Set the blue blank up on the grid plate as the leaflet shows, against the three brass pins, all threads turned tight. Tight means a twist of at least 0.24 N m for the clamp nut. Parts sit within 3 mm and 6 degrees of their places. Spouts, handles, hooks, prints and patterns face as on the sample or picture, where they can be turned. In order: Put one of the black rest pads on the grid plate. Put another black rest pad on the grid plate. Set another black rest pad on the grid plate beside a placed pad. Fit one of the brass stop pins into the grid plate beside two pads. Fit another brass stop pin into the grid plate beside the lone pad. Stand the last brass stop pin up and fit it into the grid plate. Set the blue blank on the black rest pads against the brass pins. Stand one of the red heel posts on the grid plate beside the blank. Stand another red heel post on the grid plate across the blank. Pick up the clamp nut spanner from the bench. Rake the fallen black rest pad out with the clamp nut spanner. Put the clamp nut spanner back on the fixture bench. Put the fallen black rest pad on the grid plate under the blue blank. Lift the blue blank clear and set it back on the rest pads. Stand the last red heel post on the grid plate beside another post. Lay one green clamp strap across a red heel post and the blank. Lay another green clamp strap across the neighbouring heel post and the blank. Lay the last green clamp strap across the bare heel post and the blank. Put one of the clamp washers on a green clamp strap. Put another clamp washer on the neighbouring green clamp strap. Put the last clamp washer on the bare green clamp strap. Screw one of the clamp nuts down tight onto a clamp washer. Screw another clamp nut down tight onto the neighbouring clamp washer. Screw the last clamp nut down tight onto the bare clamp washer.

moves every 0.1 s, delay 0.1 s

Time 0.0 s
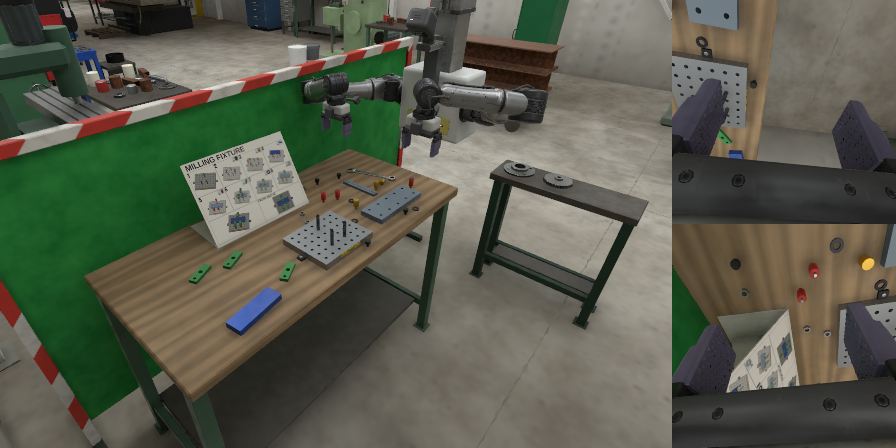C534 R500645625500600500574500432094e475628697 L567633553500600500574500432094e647599559

hold
R500499500 L500499500
R500496500e500496500 L500496500e500496500
R500491500e500491500 L500491500e500491500
R500486500e500486500 L500486500e500486500
R500483500e500483500 L500483500e500483500
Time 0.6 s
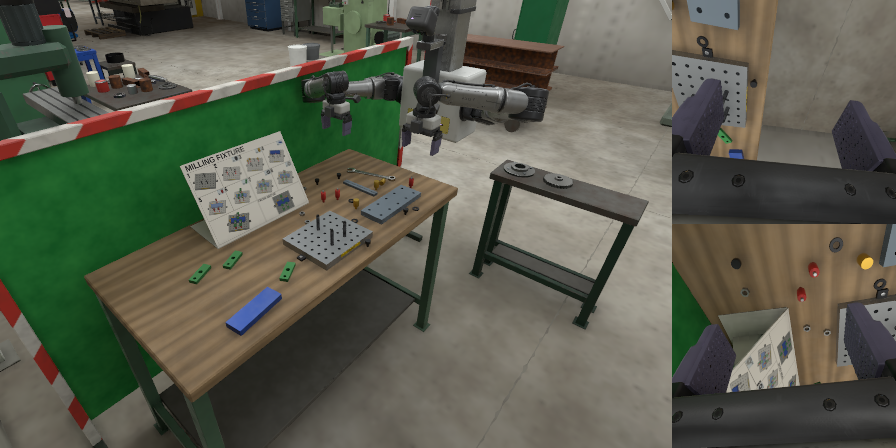C534 R500643625500600500574500432094e475624697 L567630553500600500574500432094e647596559

R500479500e500480500 L500479500e500480500
R500476500e500477499 L500476500e499478500
R497471500e500474499 L497474500e499476501
R498477500e500478500 L498478500e499478501
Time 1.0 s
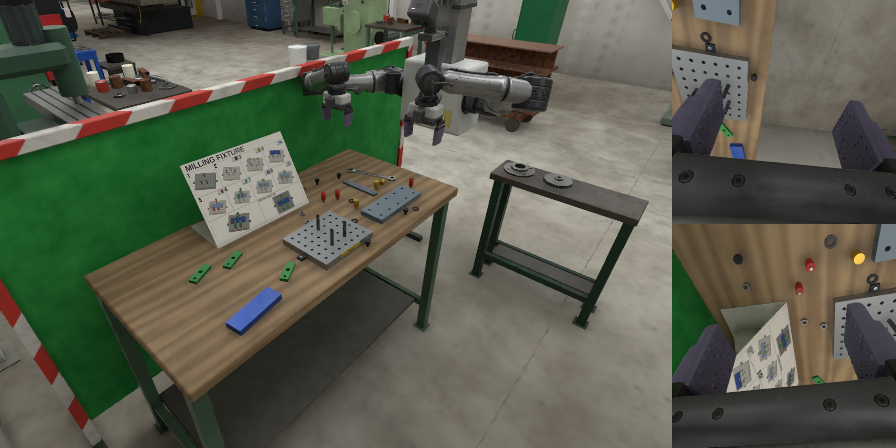C534 R500633624500600500574500432094e475617697 L567621553500600500574500432094e647588559

R499499502 L500501502e500501500
R499497501
hold
L499500500
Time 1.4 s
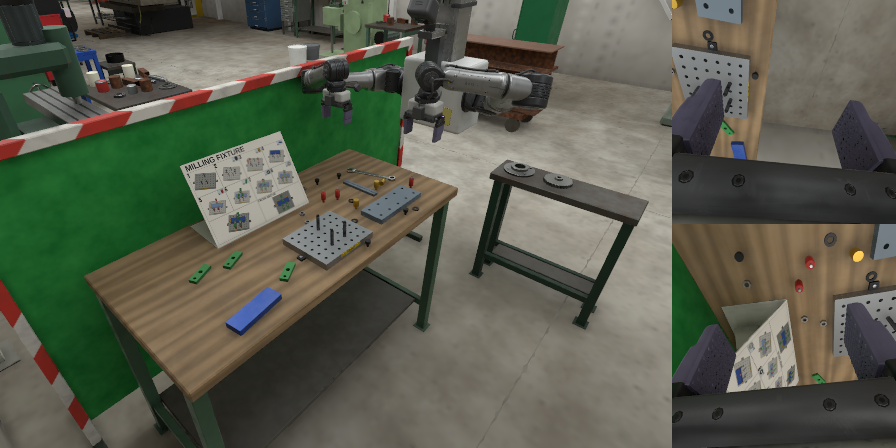C534 R500633624500600500574500432094e475617697 L567621553500600500574500432094e647588559

hold
B500500502
B502500508
B504500517
B507500527
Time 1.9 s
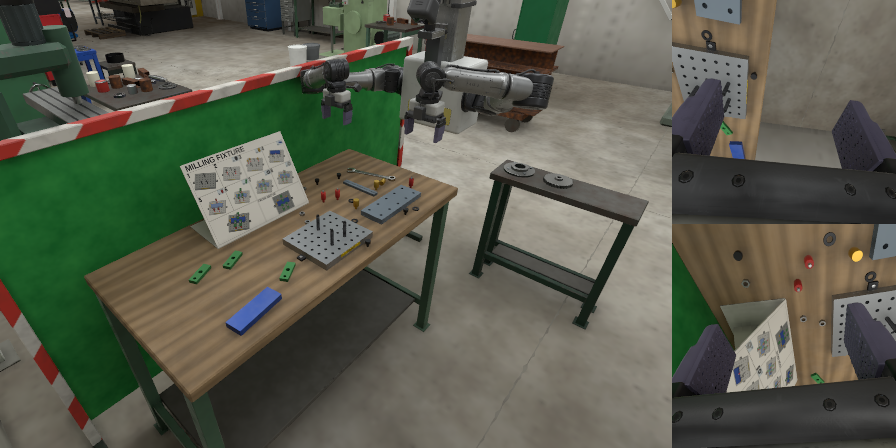C534 R501633621500600500575500434094e475617693 L569621552500600500575500434094e650588559

B510500537
B513499547
B515499555
B517498562
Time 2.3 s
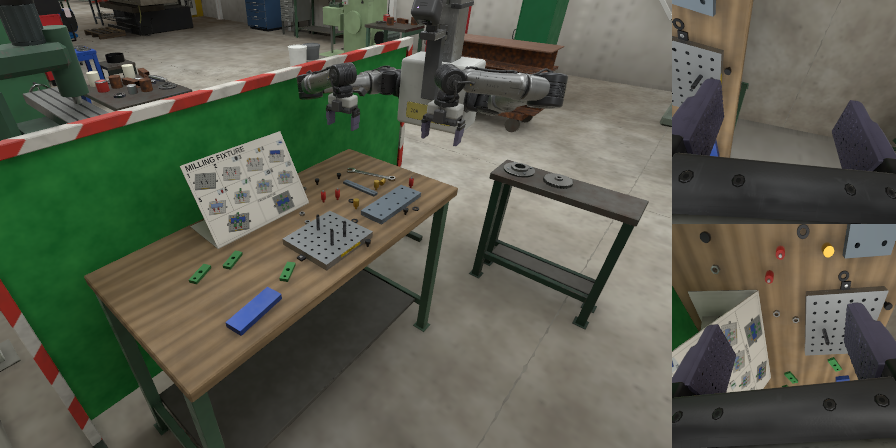C534 R508633603500600500583500445094e472617670 L585621543500600500584500445094e664588561

B518497568
B520496573
B521495577
B522493579
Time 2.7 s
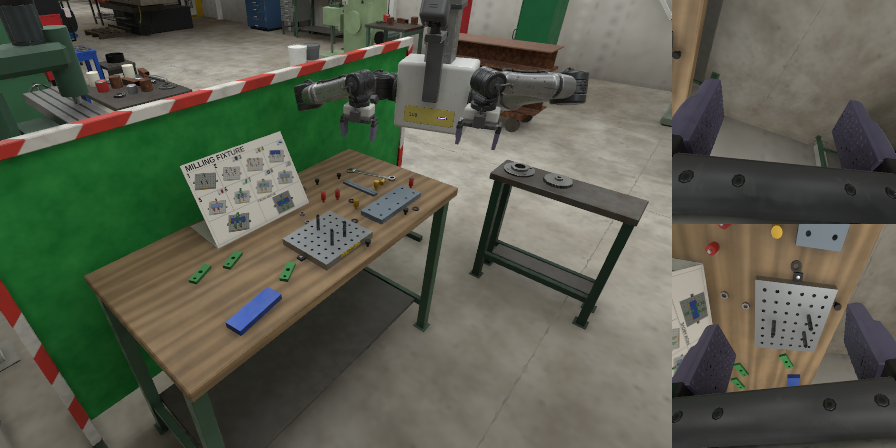C534 R523633576500600500593500464094e474617634 L612621535500600500593500464094e684588569

B521491580
B521490580
B520490579
B518489576
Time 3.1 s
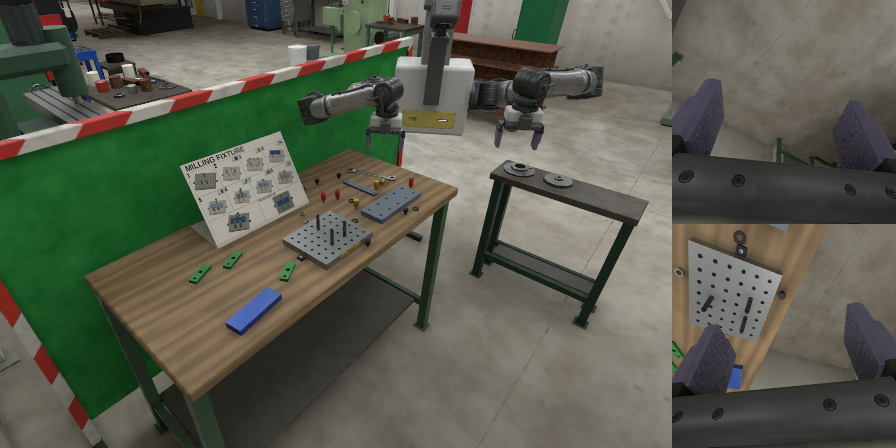C534 R545633552500600500599500488094e483617597 L640621533500600500599500488094e703588585

B516488572
B515489567
B513489560
B510490552
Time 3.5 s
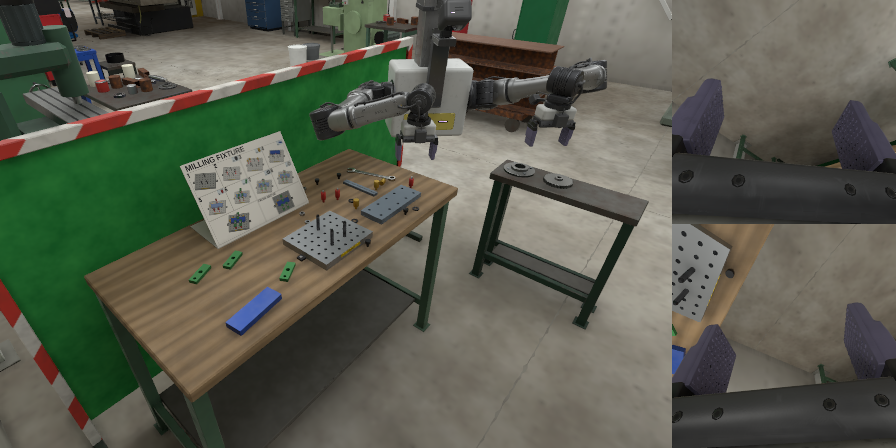C534 R565633538500600500600500508094e495617569 L663621539500600500600500508094e713588602

B508492544
B506493536
B504495526
B502497515
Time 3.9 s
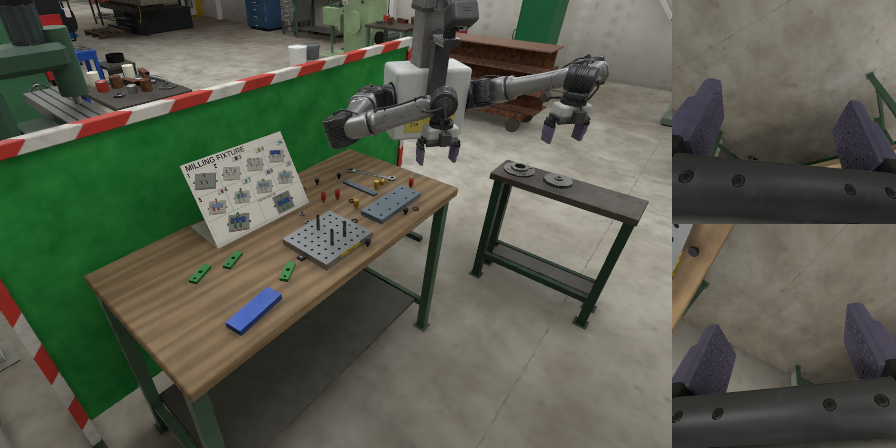C534 R577633533500600500598500519094e505617556 L674621545500600500598500520094e717588613

hold
hold
hold
hold
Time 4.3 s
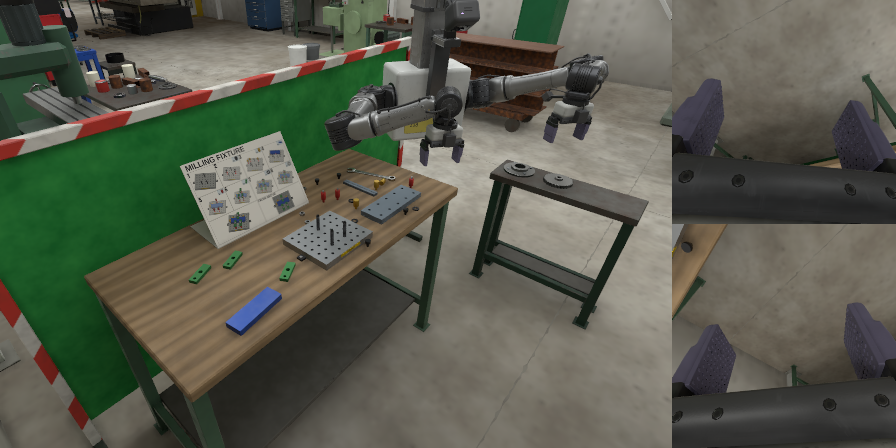C534 R578633533500600500598500520094e505617555 L675621545500600500598500520094e717588614

hold
hold
R500497500 L500497500
R500493500e500493500 L500493500e500493500
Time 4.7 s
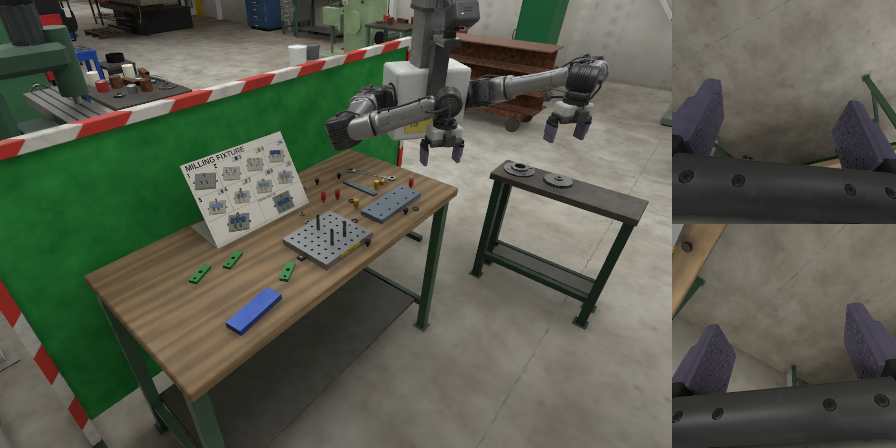C534 R578633533500600500598500520094e505616555 L675621545500600500598500520094e717588614

R500487500e500487500 L500487500e500487500
R500483500e500482500 L500483500e500482500
R500480500e500480500 L500480500e500480500
R500476500e501477500 L500476500e499478500
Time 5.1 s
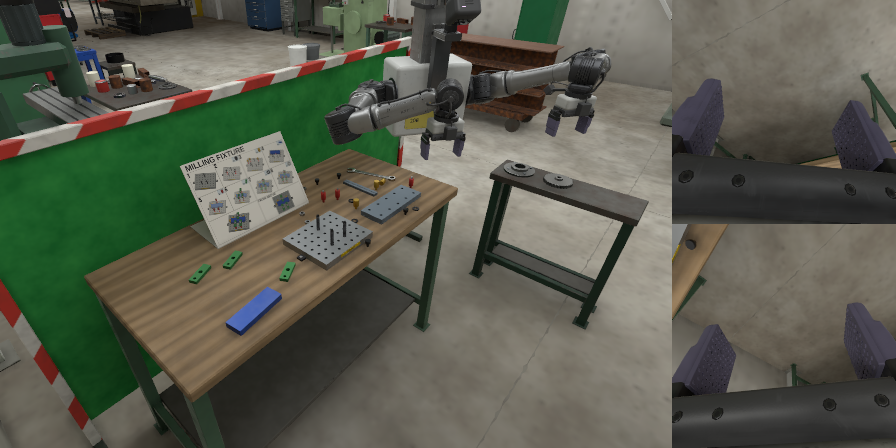C534 R578626533500600500598500520094e505609555 L675613545500600500598500520094e717581614

R500476500e501479500 L500476500e499479500
R500479500e501480500 L500479500e500481500
R500480500e500480500 L500481500e500481500
R500482500e500481500 L500482500e500481500
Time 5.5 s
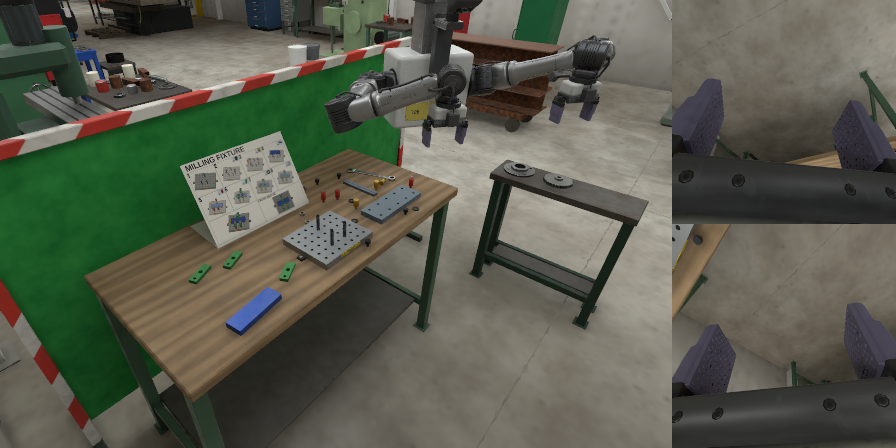C534 R578616533500600500598500520094e505600555 L675604545500600500598500520094e717572614

R500482500e500482500 L500482500e500481500
R500481500e500481500 L500481500e500481500
R500480500e500481500 L500481500e500481500
R500481500e500481500 L500481500e500481500
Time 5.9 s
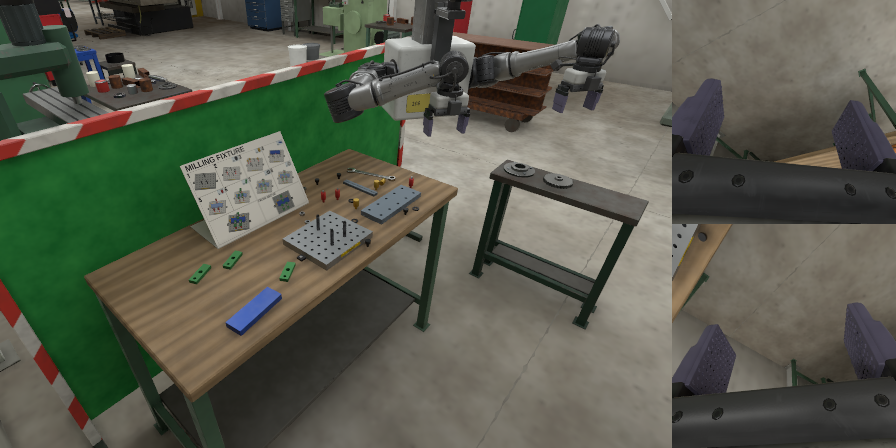C534 R578608533500600500598500520094e505592555 L675596545500600500598500520094e717564614

R500482500e500481500 L500481500e500481500
R500482500e500481500 L500481500e500481500
R500481500e500481500 L500481500e500481500
R500481500e500481500 L500482500e500482500
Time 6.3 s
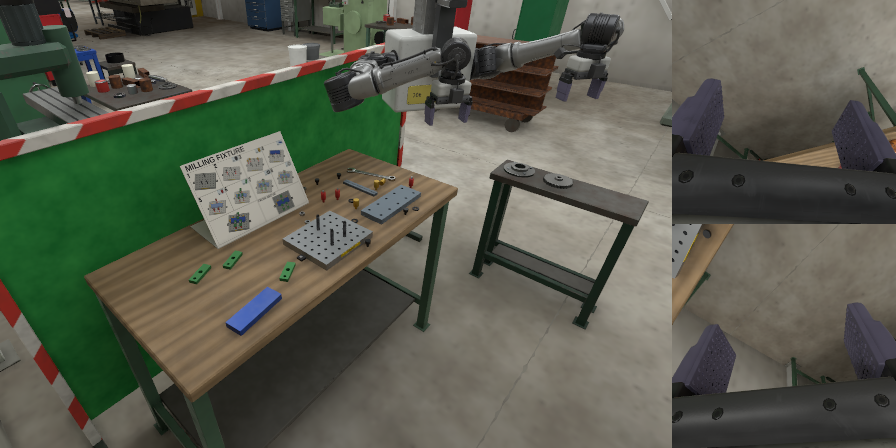C534 R578600533500600500598500520094e505584555 L675587545500600500598500520094e717556614

R500482500e500482500 L500482500e500482500
R500482500e500482500 L500482500e500482500
R500482500e500482500 L500482500e500482500
R500483500e500483500 L500483500e500482500
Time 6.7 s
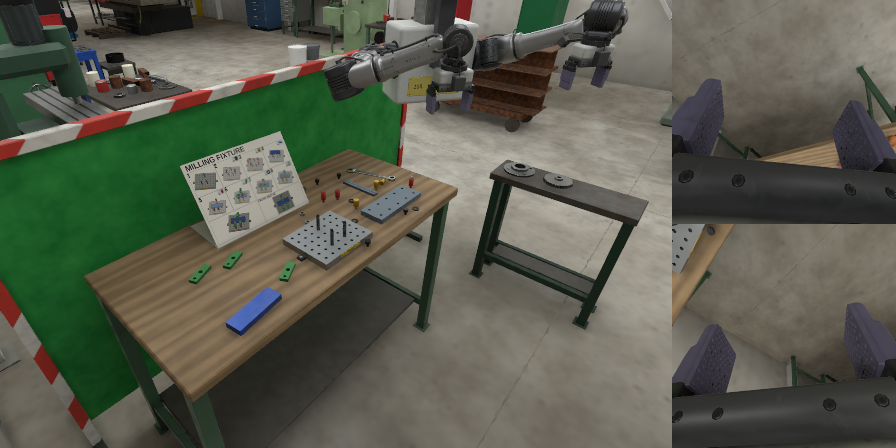C534 R578592533500600500598500520094e505576555 L675579545500600500598500520094e717548614

R500482500e500482500 L500482500e500482500
R500482500e500482500 L500482500e501482500
R500480499e500480500 L500480500e500480500
R500481500e500480500 L500481500e500480500
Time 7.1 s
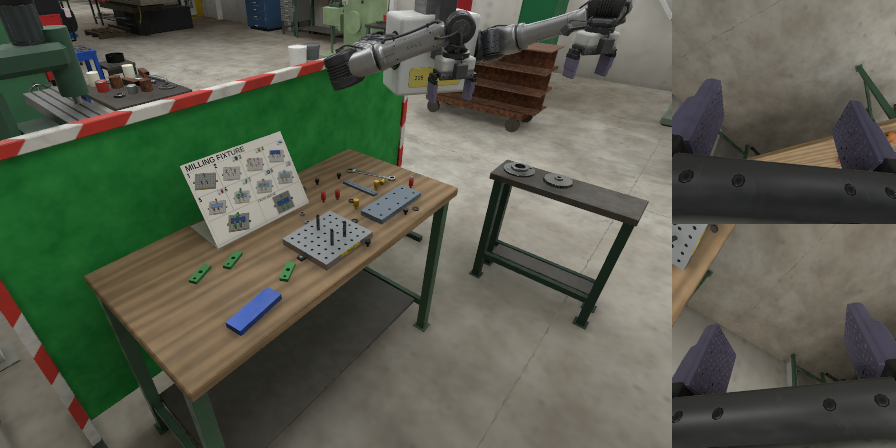C534 R578583533500600500598500520094e505568555 L675571545500600500598500520094e717539614

R500481500e500481500 L500481500e500481500
R500481500e500481500 L500481500e500481500
R500481500e500481500 L500481500e500481500
R500484500e499483500 L500484500e501482500
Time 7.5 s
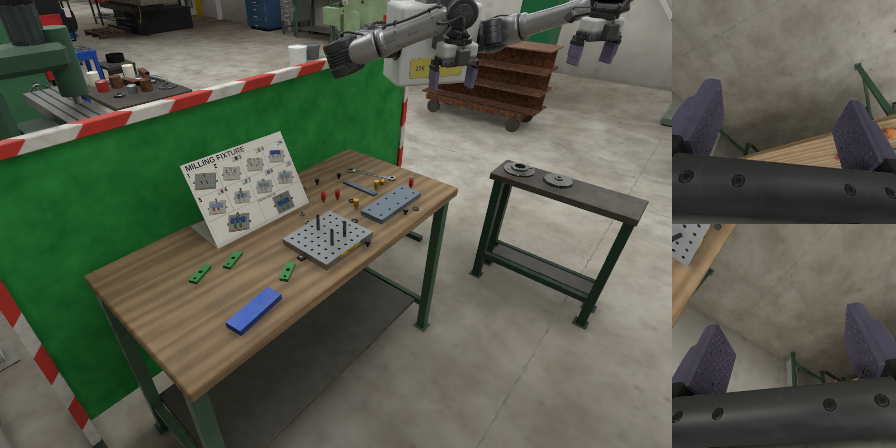C534 R578575533500600500598500520094e505559555 L675563545500600500598500520094e717531614

R500489500e499486500 L500489500e502485500
R500494500 L500494500
hold
hold
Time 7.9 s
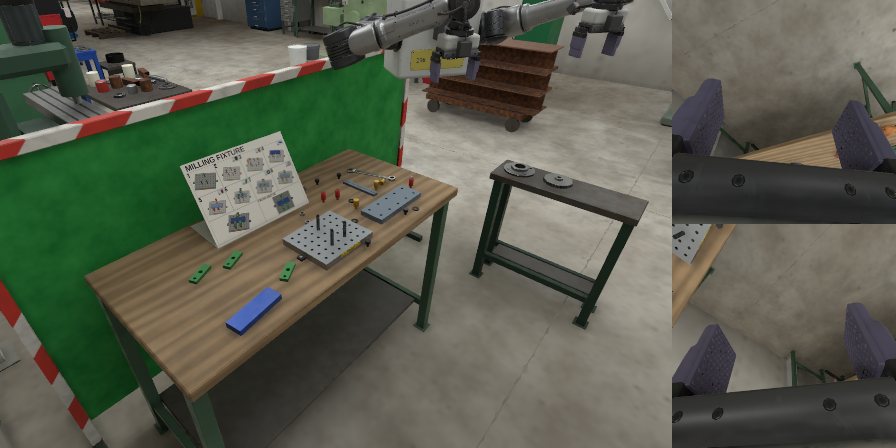C534 R578572533500600500598500520094e505556555 L675560545500600500598500520094e717527614

hold
hold
hold
R500498500 L500498500
R500492500e500491500 L500491500e500491500
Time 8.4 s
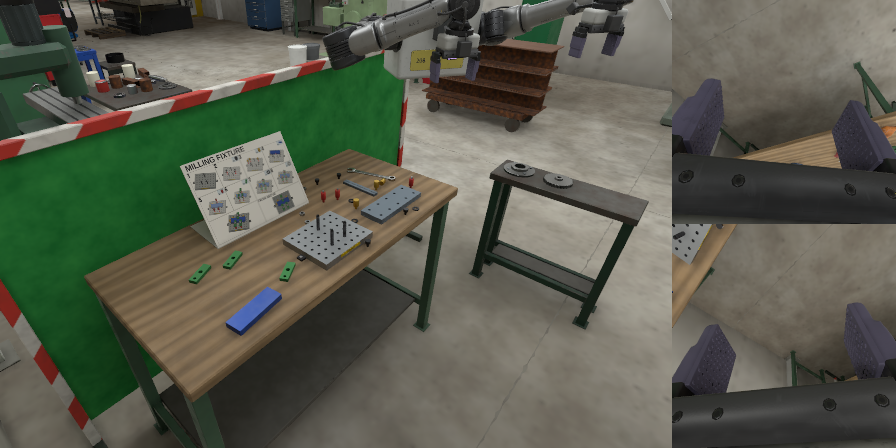C534 R578572533500600500598500520094e505555555 L675560545500600500598500520094e717527614

R500484500e500483500 L500483500e500483500
R500479500e500479500 L500480500e500479500
R500483500e500482500 L500483500e500482500
R500489500e500488500 L500489500e500488500
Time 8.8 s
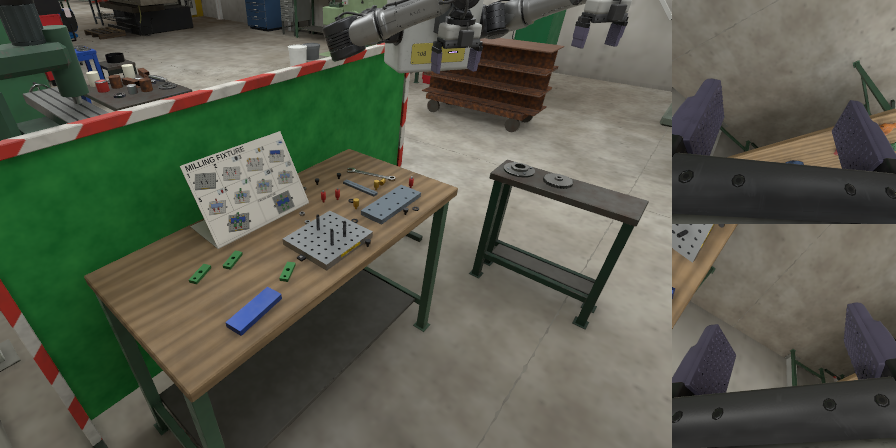C534 R578564533500600500598500520094e505548555 L675552545500600500598500520094e717519614

hold
hold
hold
hold
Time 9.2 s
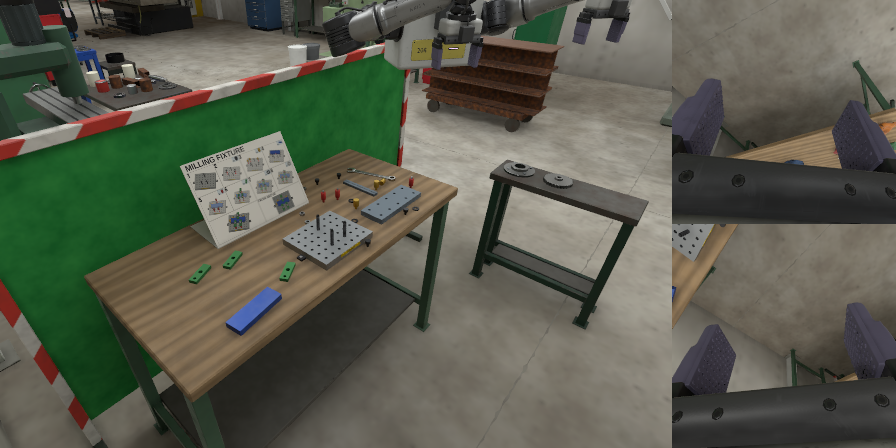C534 R578563533500600500598500520094e505547555 L675551545500600500598500520094e717518614

hold
B501498495
B506492481
B512485463
B515480451
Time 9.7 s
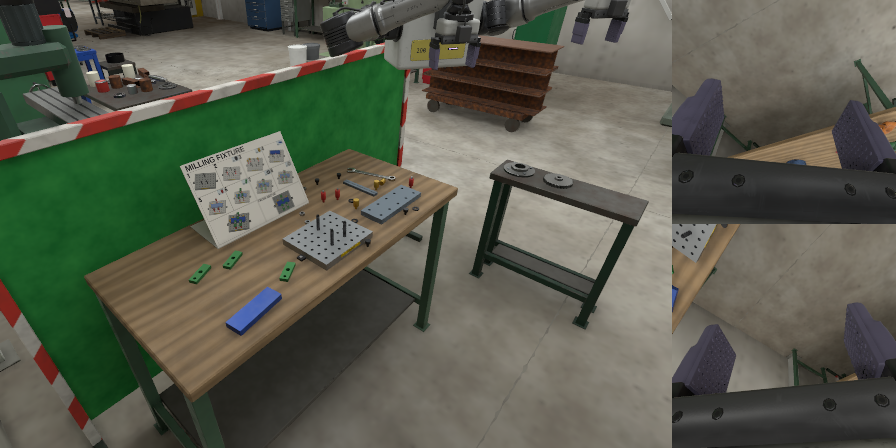C534 R572564531500600500599500517094e497547557 L669551540500600500599500517094e712518604

B516480450
B514484460
B508491477
hold
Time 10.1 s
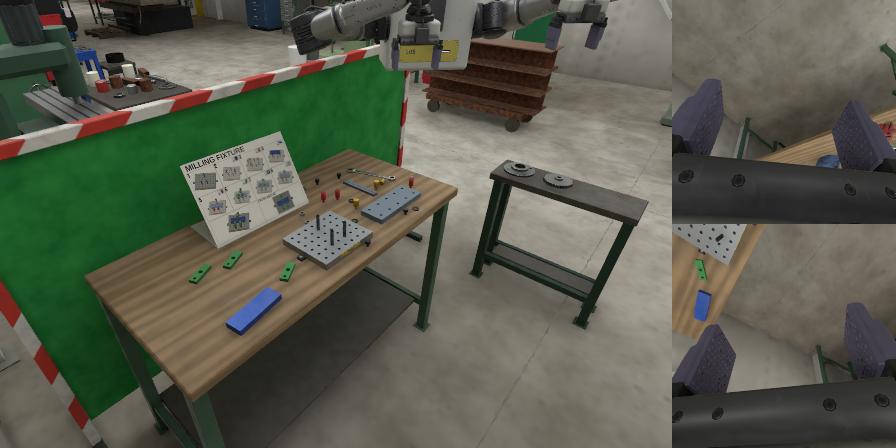C534 R547563527500600500600500503094e478547562 L644551523500600500600500503094e697518583

hold
hold
hold
hold
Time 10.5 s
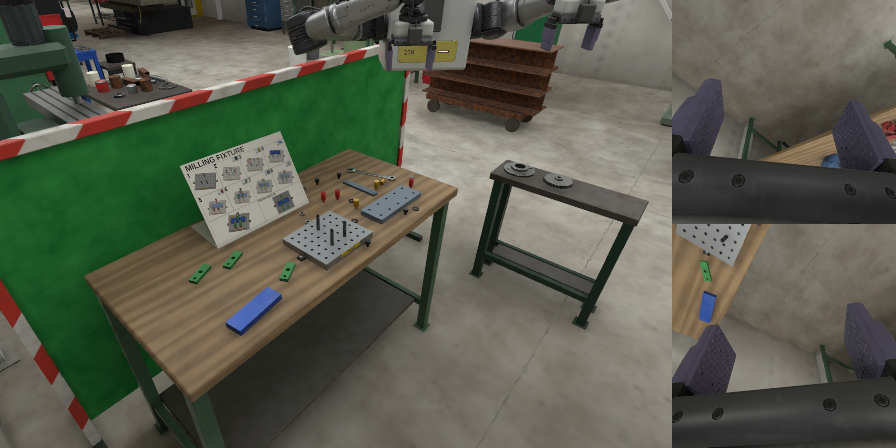C534 R547563527500600500600500503094e479547562 L644551523500600500600500503094e698518583

R500499500 L500499500
R500494500e500495500 L500494500e500494500
R500486500e500486500 L500486500e500486500
R500479500e500479500 L500479500e500480500
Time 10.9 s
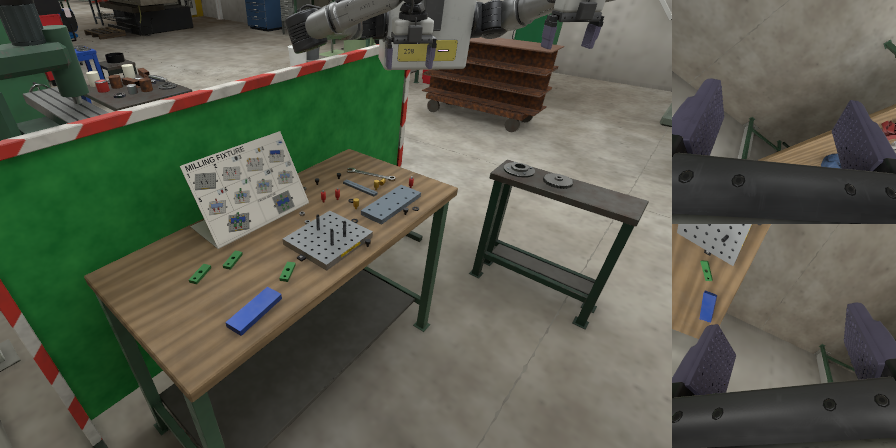C534 R547560527500600500600500503094e479544562 L644548523500600500600500503094e698515583

R500475500e501477500 L500475500e499477500
R500475500e501477500 L500475500e499478500
R500478500e500479500 L500478500e499479500
R500482500e500481500 L500482500e500481500
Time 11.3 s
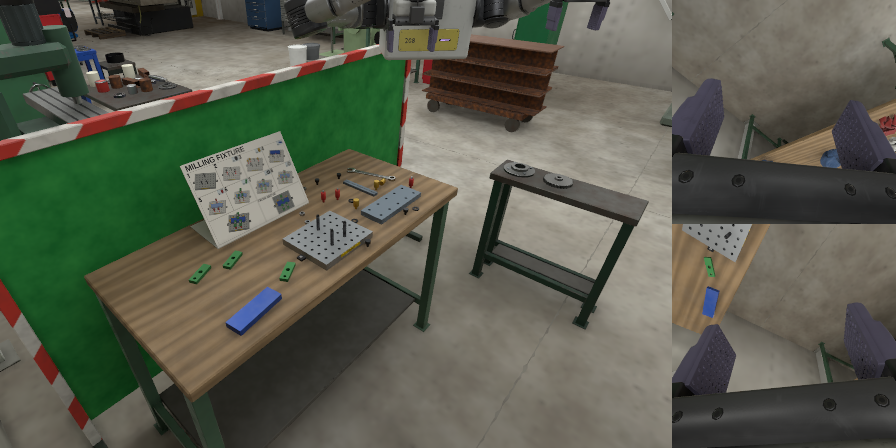C534 R547550527500600500600500503094e479534562 L644538523500600500600500503094e697506583

R500485500e499483500 L500485500e501483500
R500492500e499489500 L500492500e501488499
R500498500
hold
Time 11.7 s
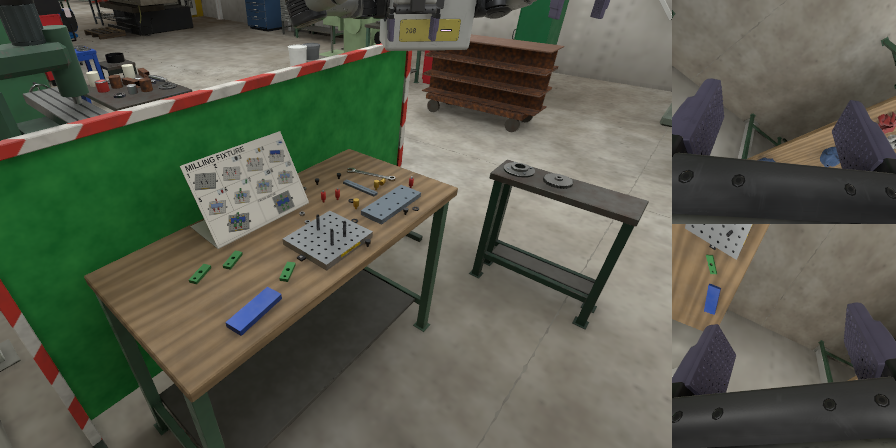C534 R547546527500600500600500503094e479529562 L644534523500600500600500503094e698501583

hold
hold
hold
B500500497
B501500491
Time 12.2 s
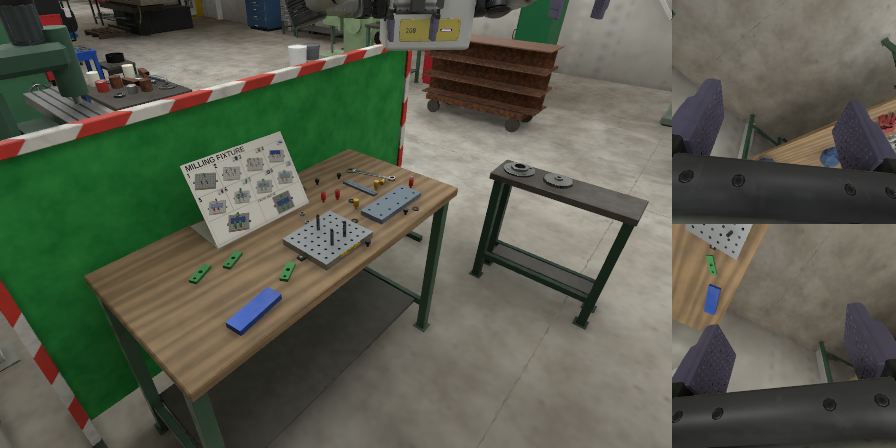C534 R547546527500600500600500503094e479529562 L644534523500600500600500503094e698501583

B502499483
B502497475
B503497467
B504497459
